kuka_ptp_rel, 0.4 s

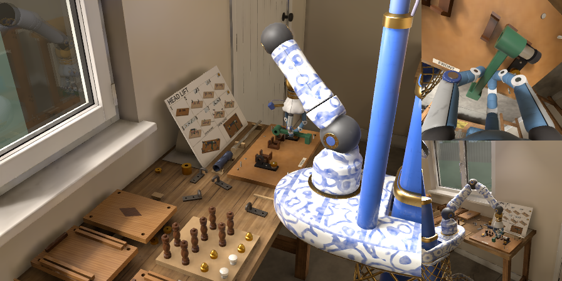R joints 16 43 -52 110 46 50 -2, 308 -359 87, 0 0 -100, 0 -100 0, 7, tips 0 -21 146, 4 5 145, -6 5 144. Torso joints 518. Base. Camera -153 1141 893, 43 -77 -47, -88 -46 -5

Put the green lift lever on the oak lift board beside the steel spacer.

PTP_REL {A1 1.71, A2 1.91, A3 1.27, A4 -1.94, A5 -0.31, A6 2.03, A7 -0.34}
GRIP(19.6)
